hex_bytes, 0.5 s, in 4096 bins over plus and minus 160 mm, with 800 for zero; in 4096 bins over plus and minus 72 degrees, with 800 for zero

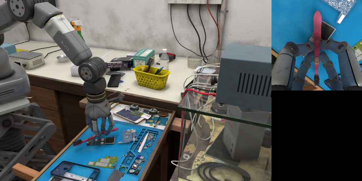R -134 477 671, 2 100 0, -22 1 -98, 14, tips 0 -14 123, 16 0 123, 0 14 124, -13 0 123. Camera 1168, -1 43 90, 100 3 0

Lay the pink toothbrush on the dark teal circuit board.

7F87FB9217FD801A3DFFF800800800800800800800800800800800800
